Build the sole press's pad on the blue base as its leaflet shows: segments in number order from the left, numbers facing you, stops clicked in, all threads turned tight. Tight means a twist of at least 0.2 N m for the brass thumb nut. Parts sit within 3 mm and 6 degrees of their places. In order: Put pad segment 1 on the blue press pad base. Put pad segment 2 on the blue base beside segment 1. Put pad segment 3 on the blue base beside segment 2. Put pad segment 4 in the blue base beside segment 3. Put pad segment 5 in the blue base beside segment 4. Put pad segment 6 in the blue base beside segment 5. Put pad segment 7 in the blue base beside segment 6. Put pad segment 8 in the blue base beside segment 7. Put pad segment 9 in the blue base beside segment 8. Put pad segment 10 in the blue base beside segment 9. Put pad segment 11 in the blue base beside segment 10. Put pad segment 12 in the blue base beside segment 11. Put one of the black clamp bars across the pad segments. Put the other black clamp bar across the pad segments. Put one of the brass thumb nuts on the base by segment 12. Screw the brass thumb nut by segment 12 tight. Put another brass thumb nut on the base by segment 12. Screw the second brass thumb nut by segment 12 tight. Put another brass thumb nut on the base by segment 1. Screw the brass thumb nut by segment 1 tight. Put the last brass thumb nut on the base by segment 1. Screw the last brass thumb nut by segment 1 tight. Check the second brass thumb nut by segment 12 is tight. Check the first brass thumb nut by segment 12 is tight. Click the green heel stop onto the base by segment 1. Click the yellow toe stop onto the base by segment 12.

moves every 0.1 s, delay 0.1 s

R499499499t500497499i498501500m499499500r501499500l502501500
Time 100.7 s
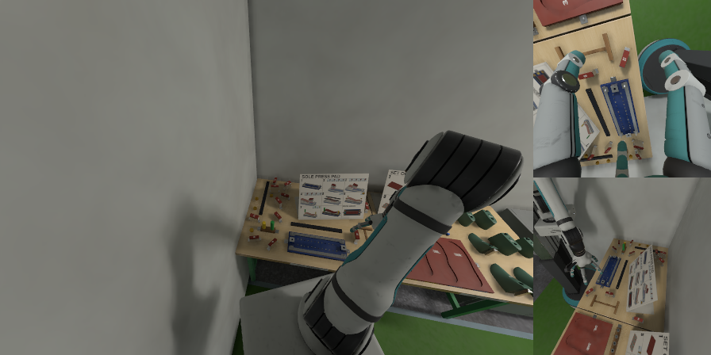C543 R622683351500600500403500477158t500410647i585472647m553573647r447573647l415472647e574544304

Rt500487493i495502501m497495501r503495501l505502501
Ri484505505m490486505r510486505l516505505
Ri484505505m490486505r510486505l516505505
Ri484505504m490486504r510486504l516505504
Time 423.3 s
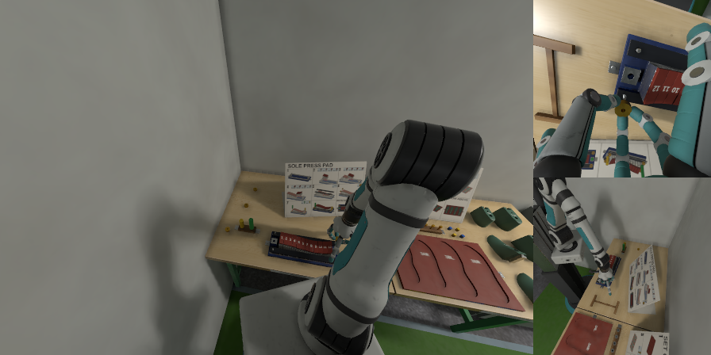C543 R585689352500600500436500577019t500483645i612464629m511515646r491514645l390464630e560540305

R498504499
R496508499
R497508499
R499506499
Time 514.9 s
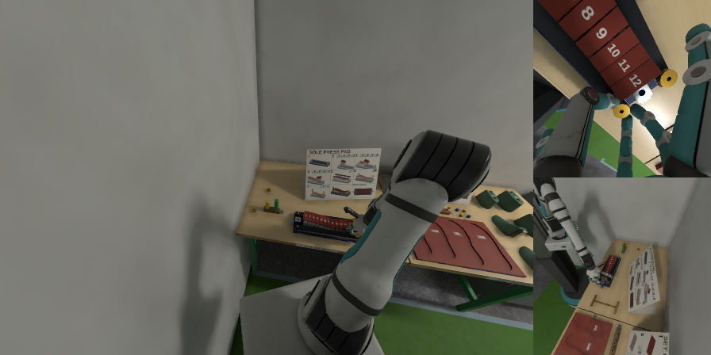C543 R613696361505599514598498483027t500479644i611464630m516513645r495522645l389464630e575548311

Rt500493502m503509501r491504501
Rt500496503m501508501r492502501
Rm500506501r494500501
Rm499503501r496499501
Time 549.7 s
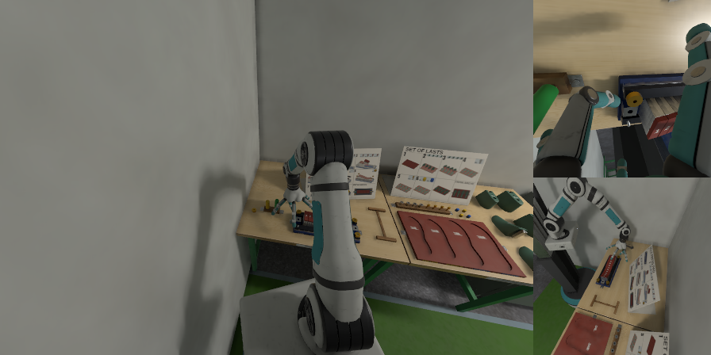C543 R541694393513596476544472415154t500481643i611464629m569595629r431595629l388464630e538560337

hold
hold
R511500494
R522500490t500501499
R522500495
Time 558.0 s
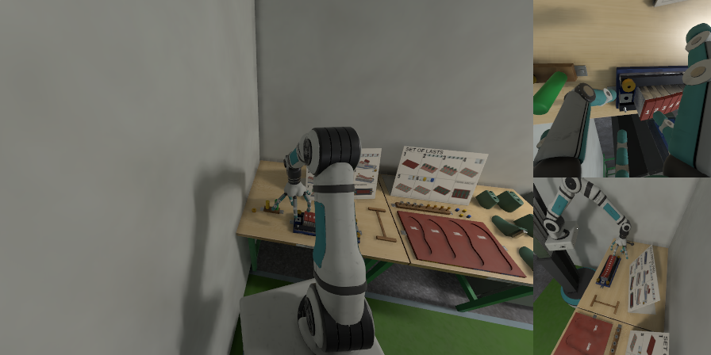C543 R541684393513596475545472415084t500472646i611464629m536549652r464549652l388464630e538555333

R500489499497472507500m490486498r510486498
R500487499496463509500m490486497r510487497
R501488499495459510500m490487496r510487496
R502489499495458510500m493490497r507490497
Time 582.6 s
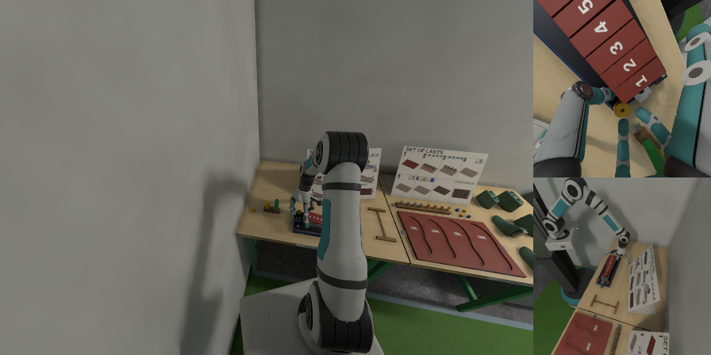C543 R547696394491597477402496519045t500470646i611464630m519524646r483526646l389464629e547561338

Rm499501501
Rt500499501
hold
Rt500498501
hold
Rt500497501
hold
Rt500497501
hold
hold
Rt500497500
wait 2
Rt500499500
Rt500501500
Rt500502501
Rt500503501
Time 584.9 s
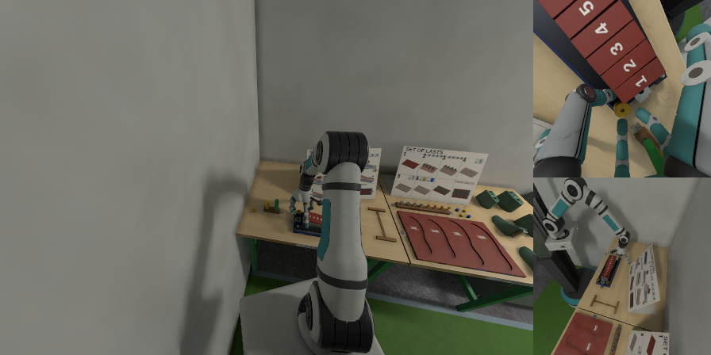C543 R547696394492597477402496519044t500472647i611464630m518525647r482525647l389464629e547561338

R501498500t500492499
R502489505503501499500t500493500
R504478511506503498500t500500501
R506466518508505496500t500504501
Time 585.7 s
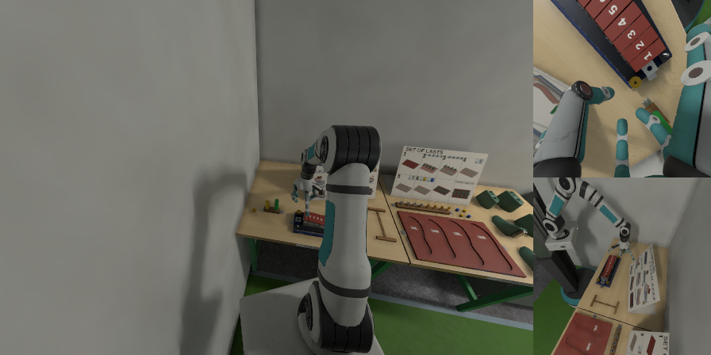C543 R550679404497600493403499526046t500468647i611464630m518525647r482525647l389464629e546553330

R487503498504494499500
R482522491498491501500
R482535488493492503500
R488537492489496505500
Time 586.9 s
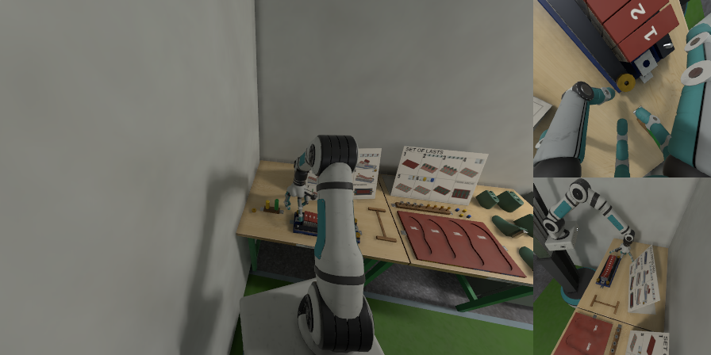C543 R541696402491597477402496519046t500469646i611464630m518525647r482525647l389464629e544566342

hold
Rt500502500
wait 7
R499488499501501500500
R497475499
R490465499502502500500
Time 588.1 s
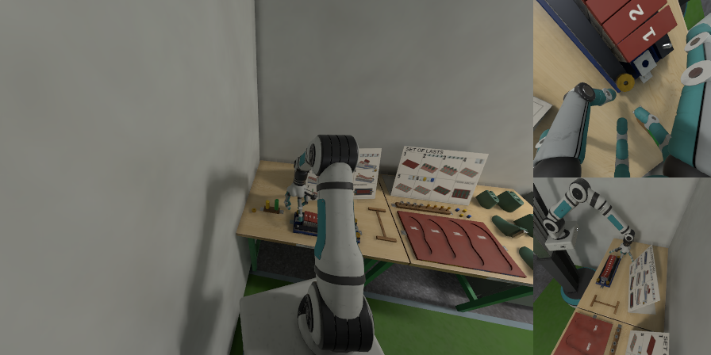C543 R541694402491597477402495520041t500471646i611464630m517523647r483523647l389464629e544564341

R480463499502504499500
R468466499503505499500
R458474499503505500500
R449483499503506500500
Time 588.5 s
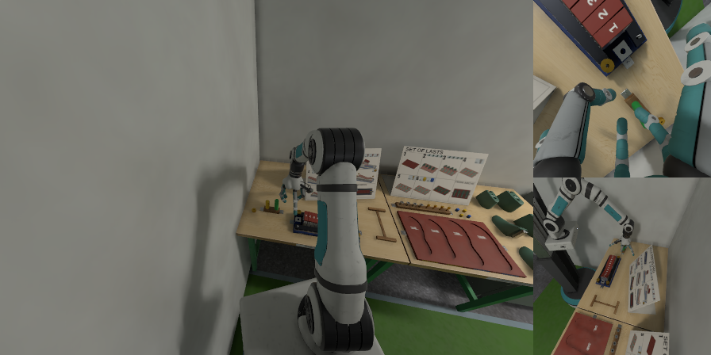C543 R532679403491598482403496525041t500471646i611464630m517523647r483523647l389464629e540556333

R444491500504507500500
R442499500504507500500
R443505499504507500500
R449514499504506501500
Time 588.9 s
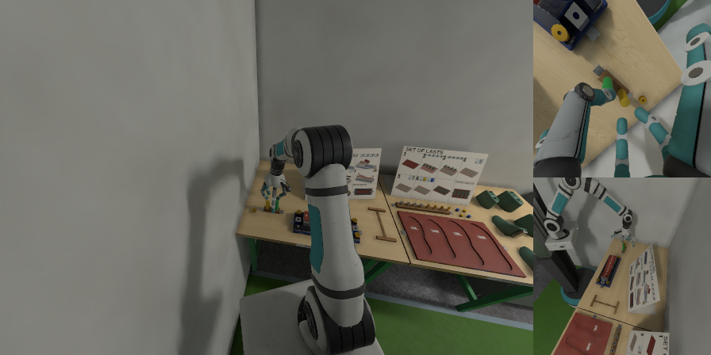C543 R508675403490599488406495534041t500472646i611464630m517523647r483523647l389464629e531553329

R457522499504505501500
R469529500503504501500
R481533499502504501500
R492528499502503501500
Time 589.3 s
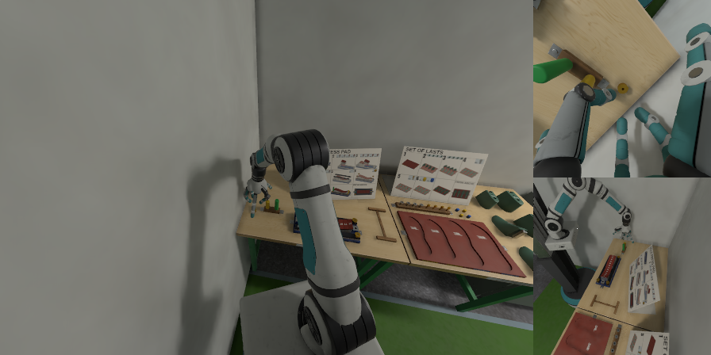C543 R488684403490599494409493541041t500472646i611464630m517523647r483523647l389464629e522558332

R497519499
R500509499
hold
R502499500
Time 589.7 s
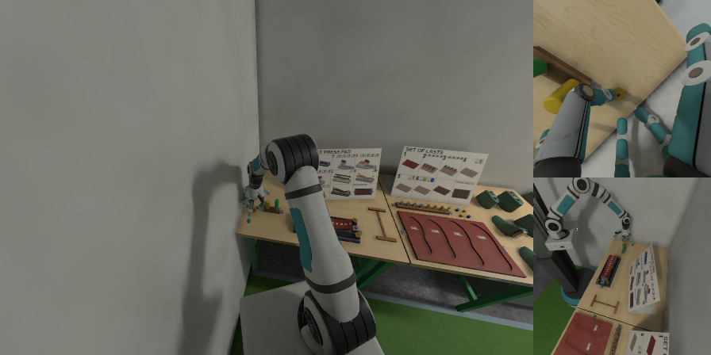C543 R485694403489599496410492543041t500472646i611464630m517523647r483523647l389464629e519562335

hold
hold
hold
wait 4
R503510499
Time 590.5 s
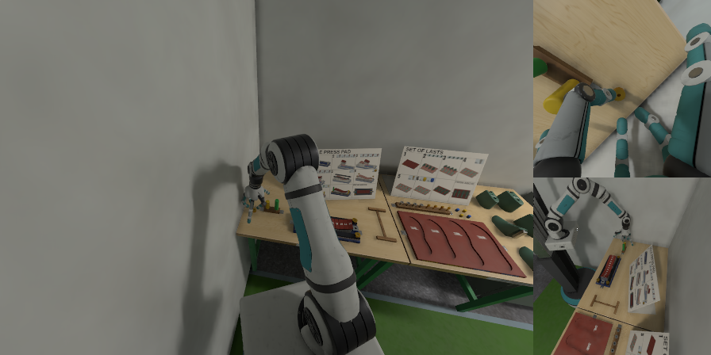C543 R485694403489599496410492543041t500472646i611464630m517523647r483523647l389464629e519562335

R504521498
R503523499
R502518499
R501509499
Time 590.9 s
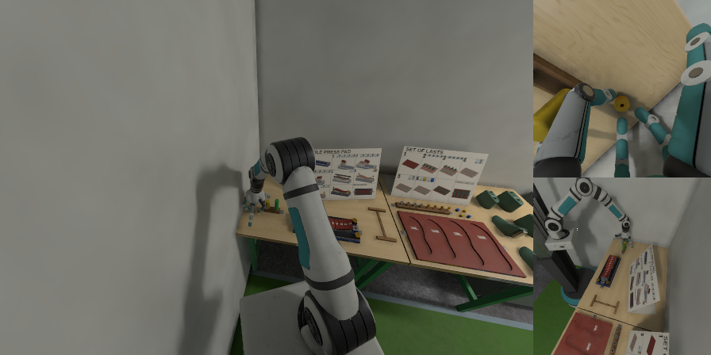C543 R486702403489599496410492543041t500472646i611464630m517523647r483523647l389464629e518566338

hold
hold
R501500499t500499501
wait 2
Rt500503500i501499499m497497500r502497500l498500500
Rt500506500m495494500r504494500
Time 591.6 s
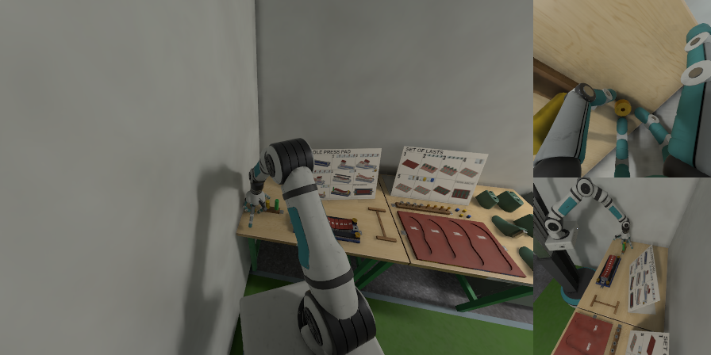C543 R486704403489599496410492543041t500472647i611464630m517523647r483523647l389463629e518567339

Rt500509500m494492500r506492500
Rt500506500i501500500m497495500r503495500
Rt500505500m496495500r504495500
Rt500502499m498497499r502497499
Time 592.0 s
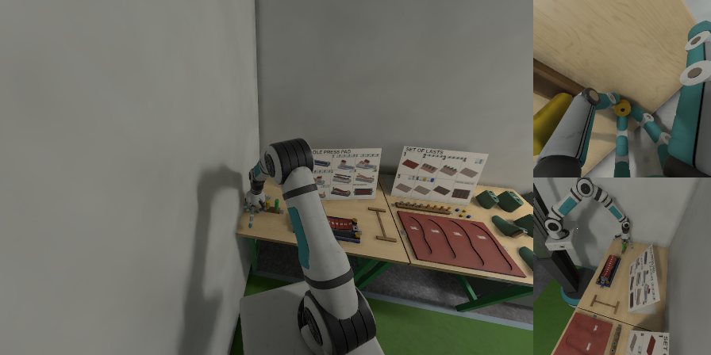C543 R486704403489599496410492543025t500480647i613463628m512516647r488516647l387463629e518568339

Rt500512494i497501503m492490494r507490494l504501503
Rt500521486i494502505m488483487r512484488l506502505
Rt500523485i493502506m487482486r513483487l506502505
Rt500520487i494502505m489485488r511486489l506502505
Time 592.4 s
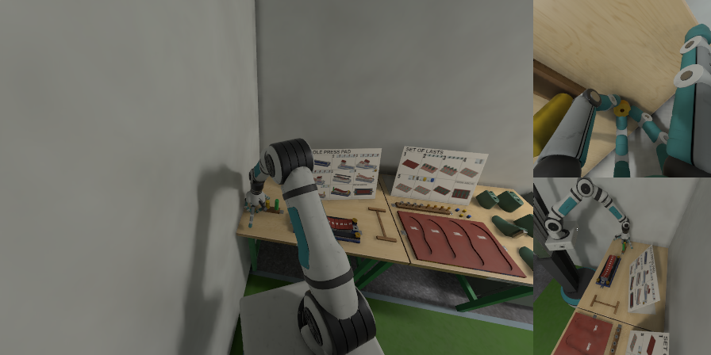C543 R486704403489599496410492543019t500483645i609464632m510514646r489513646l391465632e518568339

Rt500516490i494502505m491487491r510488491l506502505
Ri494502505l506502505
Rt500517490i494502504l506502504
Ri494502504m490487491l506502504
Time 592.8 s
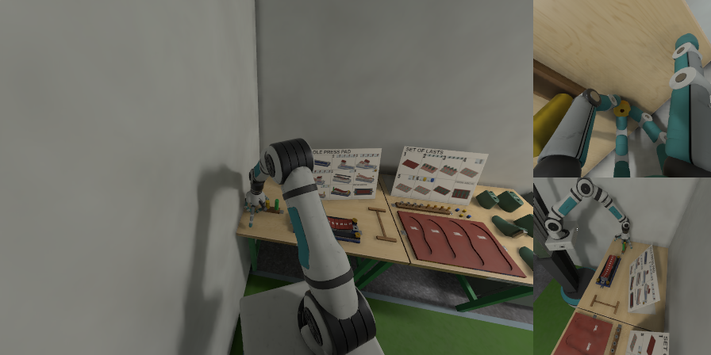C543 R486704403489599496410492543019t500483645i603466638m510514646r489513646l397467638e518568339

Ri497501502l507502504
Ri495502503l507502504
hold
Ri505498495l488496491
Ri507498494l486495489
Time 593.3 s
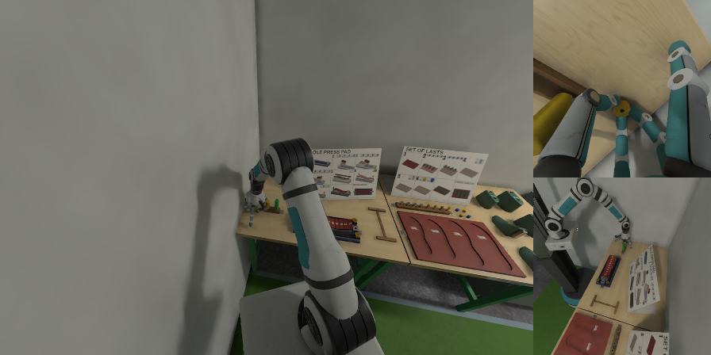C543 R486704403489599496410492543019t500483645i596469642m510514646r489513646l402468641e518567339

Ri509497493l486496489
Ri511497491l490497491
Ri510497492l497499497
Rl500499500
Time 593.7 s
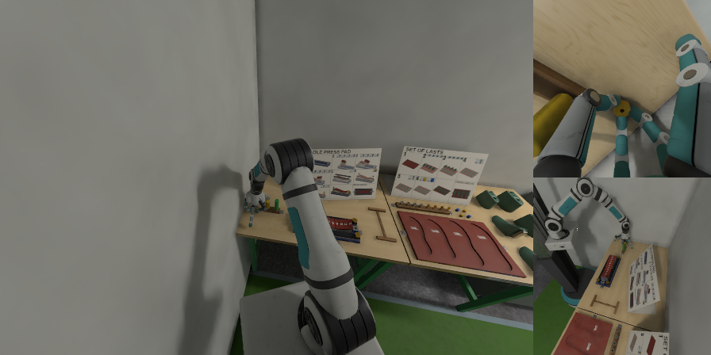C543 R486704403489599496410492543019t500483645i605466635m510514646r489513646l388464630e518568339

Rl502500502
hold
hold
hold
R502487499
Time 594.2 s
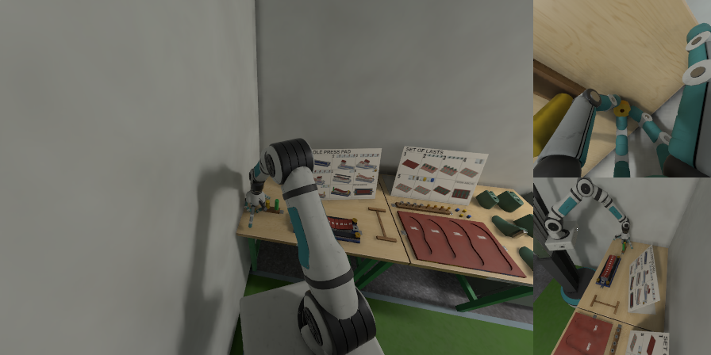C543 R486704403489599496410492543019t500483645i612464629m510514646r489513646l388463630e518568339

R504474498
R513464493
R524461488500499500500
R536463483500498500500
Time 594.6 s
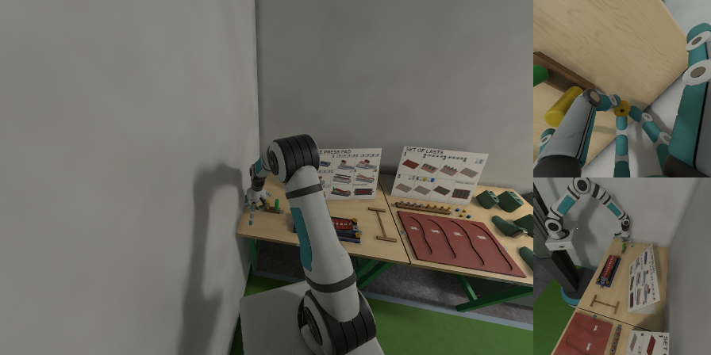C543 R489695401489599496410492543019t500483645i612464629m510514646r489513646l389464630e521561334

R545469478500498500500
R550476476500498500500
R553482474499498500500
R555488473499498500500
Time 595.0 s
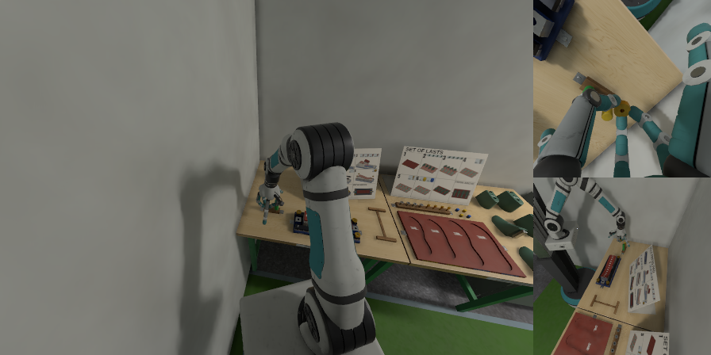C543 R507681393488599497409491541019t500483645i612464629m510514646r489513646l389464630e531548323

R555492474500497499500
R554498474
R551506475499498499500
R541516480
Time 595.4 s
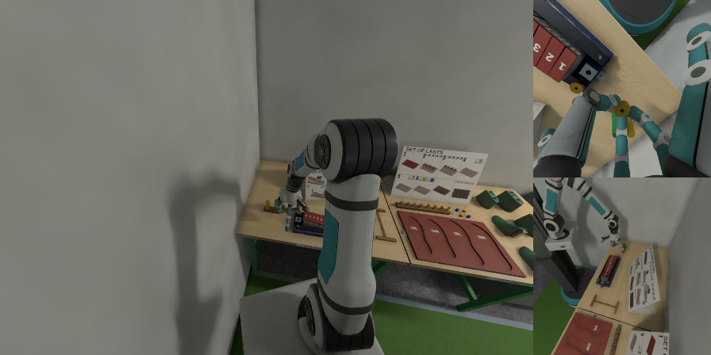C543 R530677382489599496408491538019t500483645i612464629m510514646r489513646l389464630e541542313

R529523486500499500500
R516524492500499500500
R507519496
R502510498
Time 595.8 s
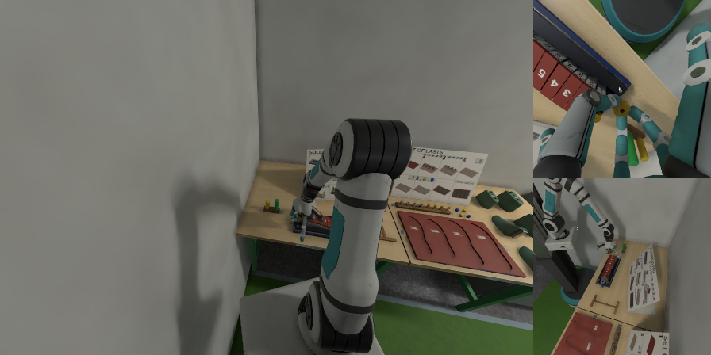C543 R543686375488599496407490536019t500483645i612464629m510514646r489513646l389464630e546543316

R501503499500500499500
hold
hold
hold
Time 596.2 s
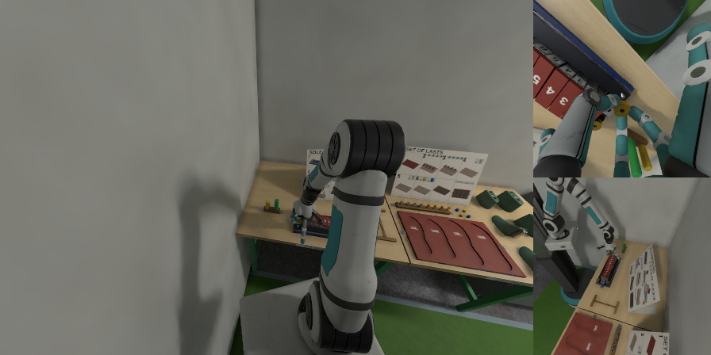C543 R544689375489599495407492536019t500483645i612464629m510514646r489513646l389464630e546544318

R499503497
R499507494
R499507495
R500506498
hold
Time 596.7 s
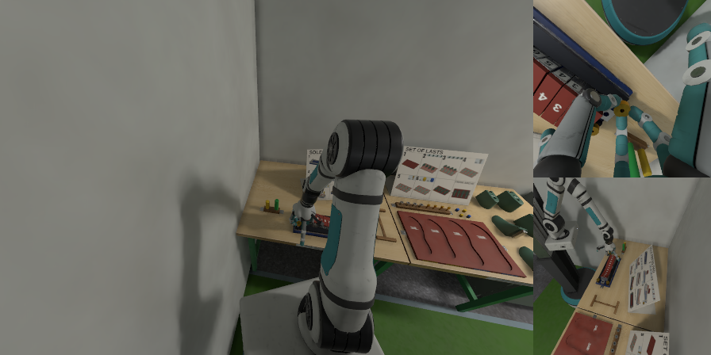C543 R543692374489599495407492536019t500483645i612464629m510514646r489513646l389464630e546545319

hold
hold
hold
R501502500
R501504500
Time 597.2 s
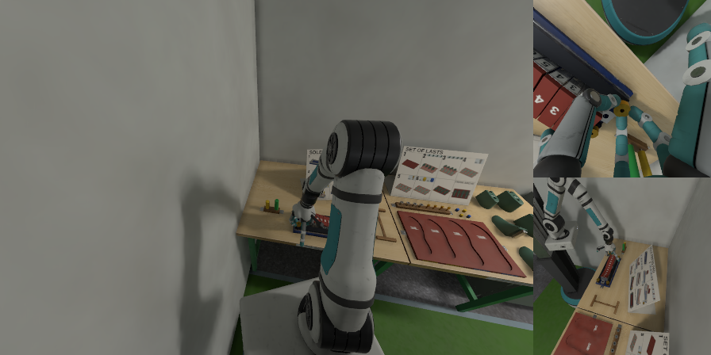C543 R543693374489599495407492536019t500483645i612464629m510514646r489513646l389464630e546546320

R500504499
R500503499
R501503499
R501503499
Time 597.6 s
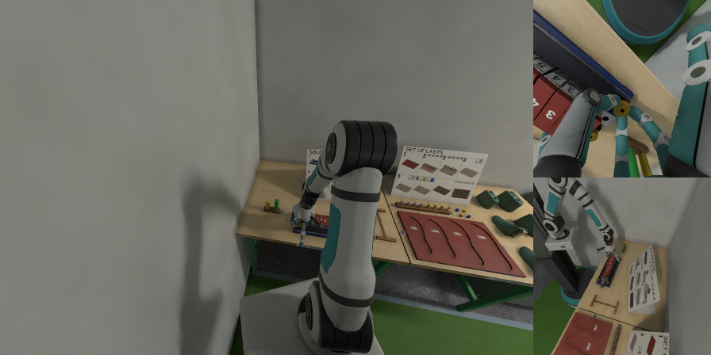C543 R543695374489599495407492536019t500483645i612464629m510514646r489513646l389464630e546547322

hold
R501499499
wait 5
Rt500501498m501502499r498503499
Rt500491498m504506500r496506500
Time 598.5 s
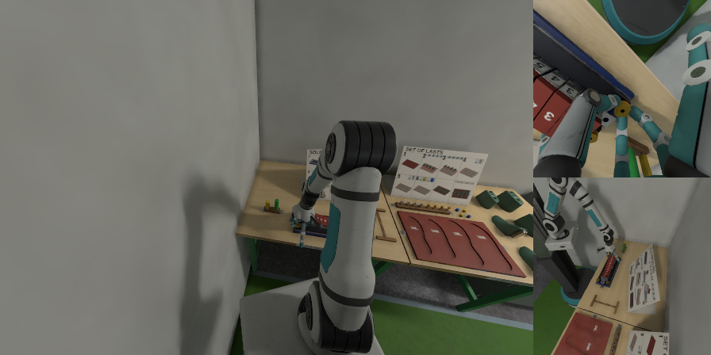C543 R543695374489599495407492536019t500483645i612464629m510514646r489514646l389464630e546547322

hold
Rt500490497m505505499r496506499
Rt500489502m505506500r495507500
Rt500493503m505507501r495507501l500500499
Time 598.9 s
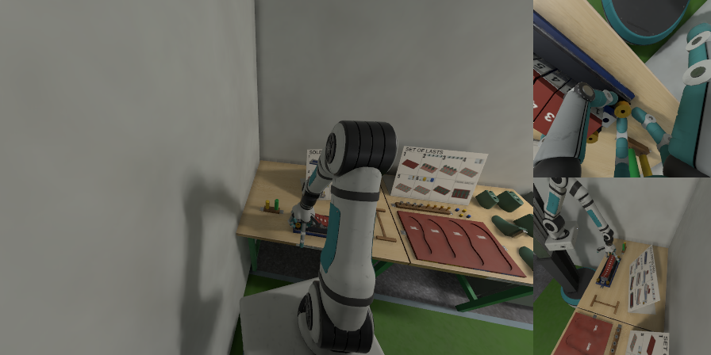C543 R543695374489599495407492536033t500475643i612464629m514520646r486519645l389464630e546547322

Rt500496504
Rm502503501
Rt500500501
hold
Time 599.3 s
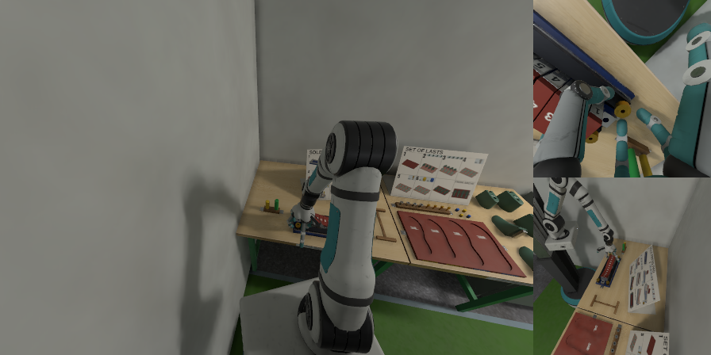C543 R543695374489599495407492536049t500468646i612464629m519526647r481526646l389464630e546547322

hold
hold
hold
R500500499
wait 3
R500489499
R500481499
R501486499
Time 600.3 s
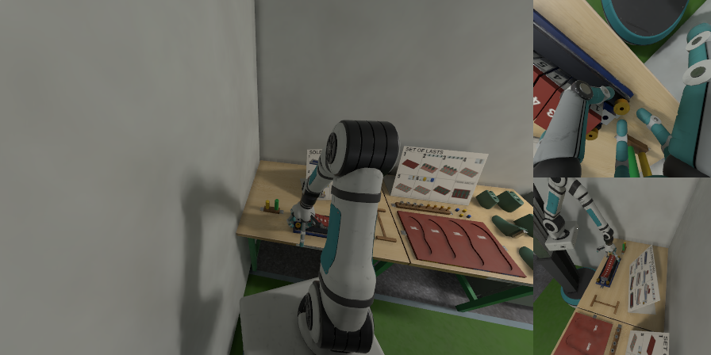C543 R543692373489599495407492536049t500468646i612464629m519526647r481526646l389464630e546546321

hold
hold
R500499500
hold
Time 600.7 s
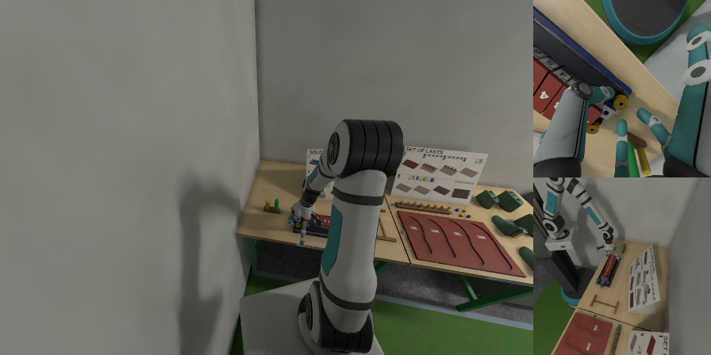C543 R543690374489599495407492536049t500468646i612464629m519526647r481526646l389464630e546545318

hold
Rt500508500m507509501r493510501
Rm510513503r491513503
Rm510513503r491513503
Rm510514502r490514502
